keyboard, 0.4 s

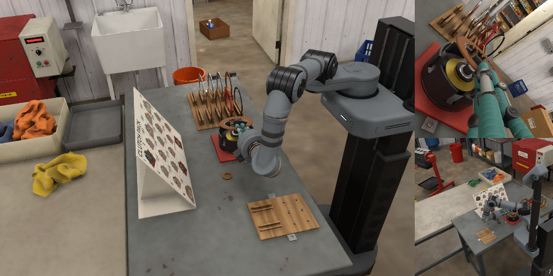R 78 740 1034, -20 23 95, -4 -97 22, 7. Base. Camera 1753, -4 60 80, 100 6 0

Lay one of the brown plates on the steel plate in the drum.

> f14 w1 x7
